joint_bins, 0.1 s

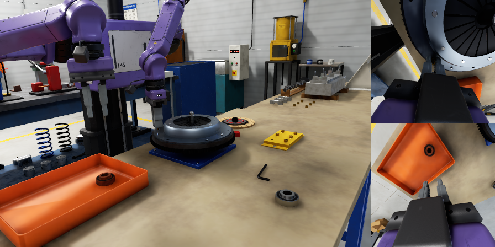R joints 66 82 124 122 -45 -124 -69, 411 -346 221, 0 0 -100, 49 87 0, 22. L joints 138 -15 50 115 -34 -39 160, 299 -56 100, 0 0 -100, 89 -46 0, 12. Torso joints 788. Base. Camera 983 -679 361, -64 72 -28, 76 65 -5

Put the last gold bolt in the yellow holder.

128 128 128 128 128 128 128 61 130 131 130 129 130 125 128 0 128 128 128 128
